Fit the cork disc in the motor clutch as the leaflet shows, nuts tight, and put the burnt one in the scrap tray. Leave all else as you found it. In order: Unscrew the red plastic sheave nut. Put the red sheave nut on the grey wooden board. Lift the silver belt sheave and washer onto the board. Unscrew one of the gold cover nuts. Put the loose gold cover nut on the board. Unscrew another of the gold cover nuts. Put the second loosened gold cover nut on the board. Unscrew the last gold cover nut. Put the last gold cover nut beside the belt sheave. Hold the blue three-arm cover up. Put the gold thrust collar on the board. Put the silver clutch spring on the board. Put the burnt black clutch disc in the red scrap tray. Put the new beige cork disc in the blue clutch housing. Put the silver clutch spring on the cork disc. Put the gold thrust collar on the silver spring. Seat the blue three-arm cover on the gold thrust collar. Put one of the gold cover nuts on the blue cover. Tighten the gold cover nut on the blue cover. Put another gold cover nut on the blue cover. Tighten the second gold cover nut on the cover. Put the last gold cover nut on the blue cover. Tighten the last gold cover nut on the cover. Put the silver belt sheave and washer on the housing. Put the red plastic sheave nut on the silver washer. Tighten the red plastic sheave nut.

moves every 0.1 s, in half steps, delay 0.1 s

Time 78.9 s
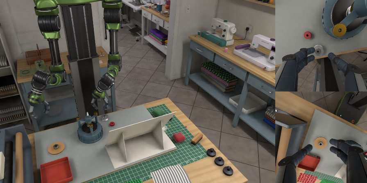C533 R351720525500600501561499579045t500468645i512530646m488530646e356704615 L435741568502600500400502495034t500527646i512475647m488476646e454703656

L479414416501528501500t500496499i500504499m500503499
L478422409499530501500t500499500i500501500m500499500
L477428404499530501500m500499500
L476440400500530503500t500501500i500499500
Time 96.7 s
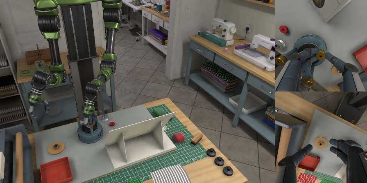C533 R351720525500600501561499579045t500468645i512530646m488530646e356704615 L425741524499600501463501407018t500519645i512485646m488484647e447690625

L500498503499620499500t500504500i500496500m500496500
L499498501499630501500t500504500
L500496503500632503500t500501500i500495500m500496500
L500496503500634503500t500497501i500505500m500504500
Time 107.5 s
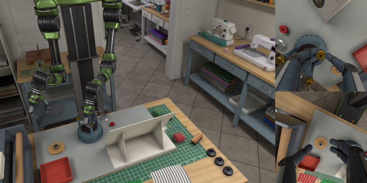C533 R351720525500600501561499579045t500468645i512530646m488530646e356704615 L425740524499600500464500407018t500519645i512484646m488484647e446690625

L500498503499620499500t500504500i500497500m500496500
L500498503499630501500m500497500
L500496503500634503500t500501500i500496500m500496500
L500496503500634503500t500497501i500504500m500504500
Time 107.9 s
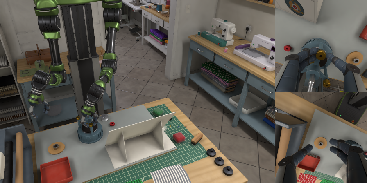C533 R351720525500600501561499579045t500468645i512530646m488530646e356704615 L425740524501600500416501446025t500523645i512481646m488480647e449687620

L501496504501634501500
L500496506501626501500t500496500
L500494506501588501500t500495500m500504500
L500496506501536501500t500497499m500502499
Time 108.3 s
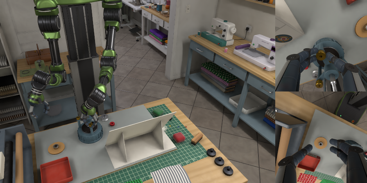C533 R351720525500600501561499579045t500468645i512530646m488530646e356704615 L425740524501600499403501525020t500520646i512484647m488483647e449674606

L501498504501466501500t500494498i500505498m500505498
L501498504500412500500t500491496i500509497m500509497
L501496504500380500500t500490496i500509497m500510497
L500496503500368500500t500489496
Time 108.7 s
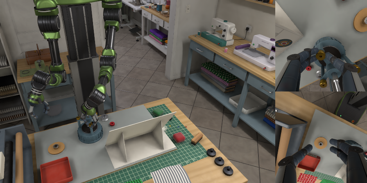C533 R351720525500600501561499579045t500468645i512530646m488530646e356704615 L425740524500600500402500519017t500518645i512485646m488484646e449675607

L501498501499366501500
L501498501499364501500
L501498501497364500500
L501498501497372500500t500492498i500506498m500507498
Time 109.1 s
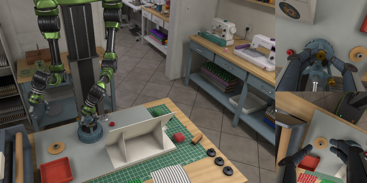C533 R351720525500600501561499579045t500468645i512530646m488530646e356704615 L425740524500600501419501441016t500518645i512486646m488485646e449687620

L500498500497414500500t500497499i500502499m500502499
L500496500497466500500t500501500i500499500m500499500
L500498503499530499500t500502500i500498500m500498500
L501498504499576499500t500499500i500501500m500502499
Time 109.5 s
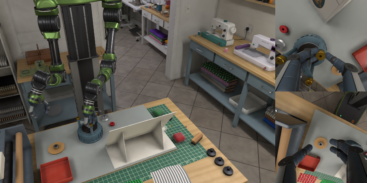C533 R351720525500600501561499579045t500468645i512530646m488530646e356704615 L425740523499600501464500407018t500519645i512484646m488483647e446690625

L501498504500604500500t500495499i500504499m500505499
L500498503499606501500t500492498i500507498m500507498
L499498501497576503500t500491497i500507498m500507498
L499496501499532501500t500491497i500507498m500507498
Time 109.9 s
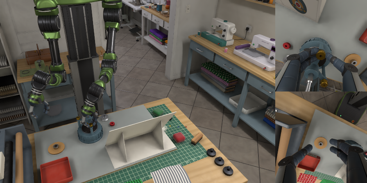C533 R351720525500600501561499579045t500468645i512530646m488530646e356704615 L425740524501600501421501438017t500518645i512485646m488484646e449687621

L501498501500474500500t500492497
L503498503500426500500t500493498i500506498m500506498
L503498503500398500500
L501496501499396501500i500507498m500507498
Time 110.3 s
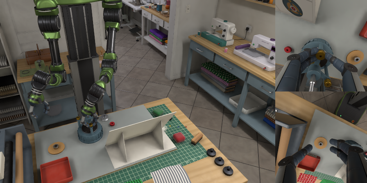C533 R351720525500600501561499579045t500468645i512530646m488530646e356704615 L425740524500600500424501435016t500518645i512485646m488484647e449688621

L501492501499428501500t500491497
L500486503499464501500t500490496i500507498m500509497
Lt500490496m500510496
hold
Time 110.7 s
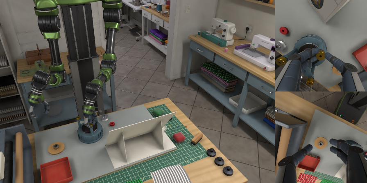C533 R351720525500600501561499579045t500468645i512530646m488530646e356704615 L426740523499600501462500407015t500518645i512487646m488484647e447690625

Lm500511496
L500492503499500499500t500492497i500504498m500509497
L500498503t500493498
Lt500492497
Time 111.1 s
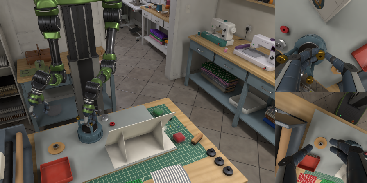C533 R351720525500600501561499579045t500468645i512530646m488530646e356704615 L425738524500600500463500407015t500517645i512487646m488484647e446690625

L503496503t500490496i500507497m500511495
L504486504500502500500t500494498i500504499m500508497
L510474507500504500500
L529478520500512500500
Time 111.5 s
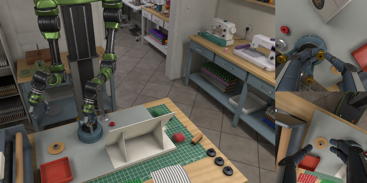C533 R351720525500600501561499579045t500468645i512530646m488530646e356704615 L425738523500600500463500407015t500517645i512487646m488484647e446690625

L551492532500522500500
L576514547500532500500
L593532556500540500500
L597548561500544500500
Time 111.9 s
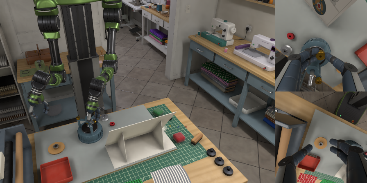C533 R351720525500600501561499579045t500468645i512530646m488530646e356704615 L433736528500600500452500412015t500517645i512486646m488484647e450693629

L594562558501546501500
L587574553501546501500
L577586548500546500500
L564598539500544500500
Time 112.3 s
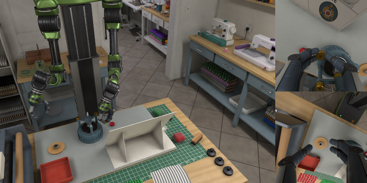C533 R351720525500600501561499579045t500468645i512530646m488530646e356704615 L450747538500600500430500429015t500517645i512486646m488484647e457697637

L548602532500542500500
L529590520500534500500t500493498m500509497
L515568511500524500500t500492497i500505498m500510496
L504538504t500491497i500506498m500511496
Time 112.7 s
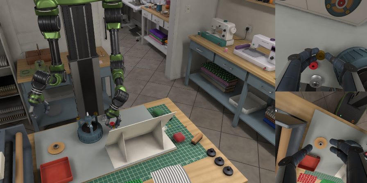C533 R351720525500600501561499579045t500468645i512530646m488530646e356704615 L459765544500600500414500449015t500517645i512486646m488484647e461697638

L501516504
Lt500492497i500504498m500509496
Lt500494498i500503499m500508497
hold
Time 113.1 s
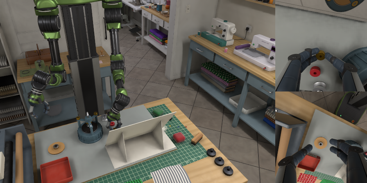C533 R351720525500600501561499579045t500468645i512530646m488530646e356704615 L460770545500600500411500454015t500517645i512487646m488484646e462697637

hold
hold
L500498500
hold
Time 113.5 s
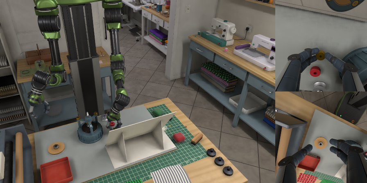C533 R351720525500600501561499579045t500468645i512530646m488530646e356704615 L460770545500600500411500453015t500518645i512486646m488484646e461697637

L500498500
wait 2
L501508501
L501518501
L501522501
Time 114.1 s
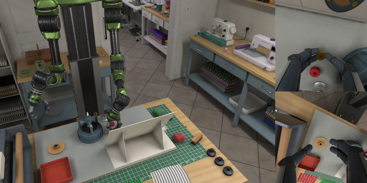C533 R351720525500600501561499579045t500468645i512530646m488530646e356704615 L460770544500600500411500453015t500518645i512486646m488484646e462696636

L501518501t500495498i500502499m500506498
L500510503497498500500t500498500i500501500m500502500
L500504503497496500500t500501500i500499500m500499500
Lt500502500i500498500m500498500
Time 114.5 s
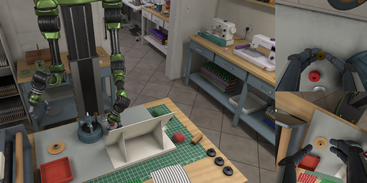C533 R351720525500600501561499579045t500468645i512530646m488530646e356704615 L460774544500600500412500453016t500518645i512486646m488483647e462696635

Lt500503500i500496500m500497500
Lt500504500i500495500m500496500
Lt500508500i500489500m500493500
Lt500506500i500491500m500493500
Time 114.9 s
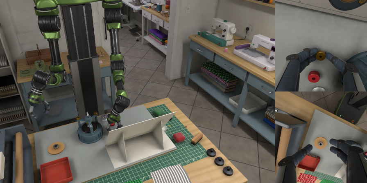C533 R351720525500600501561499579045t500468645i512530646m488530646e356704615 L460774544500600499412500452023t500521645i512483646m488481647e462696636

L500494503t500501500i500497500m500497500
L500480503m500501500
L500460503500504500500m500502500
L498434504500514500500
